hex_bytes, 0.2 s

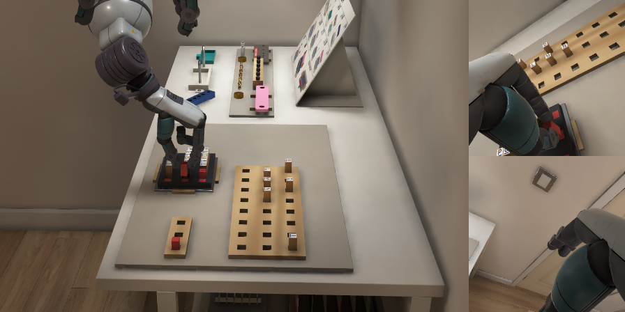R -132 246 901, 0 100 0, 98 0 -21, 119, tips 21 -14 152, 30 130 154, 6 130 155. L -113 687 1341, 1 100 2, -100 1 -8, 1, tips 21 -43 153, 24 -72 155, 9 -55 79. Camera 768, 0 45 89, 100 1 0

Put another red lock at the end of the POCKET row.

7FF7FF8008008008000008008008008008008008008008007827F885E800800800FFF800800800800800800800800800
